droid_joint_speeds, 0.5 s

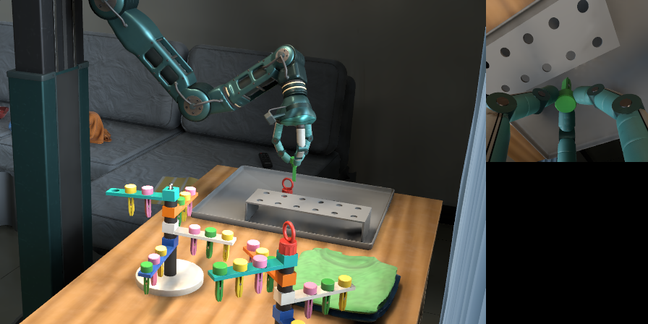R joints -4 37 90 -34 -102 -131, 588 -18 160, 4 3 -100, -52 85 1, 18, tips 0 -19 152, 14 8 152, -14 8 152. Torso joints 618. Base. Camera 965 -1640 702, -28 90 -32, 95 31 5

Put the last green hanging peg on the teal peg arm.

[0.50, -0.06, 0.49, 0.19, -0.17, -0.44, 0.98, 0.000, 0.000, 0.000, 0.000, 0.000, 0.000, 0.000, 0.000, 0.000, 0.000, 0.000, 0.000, 0.000]
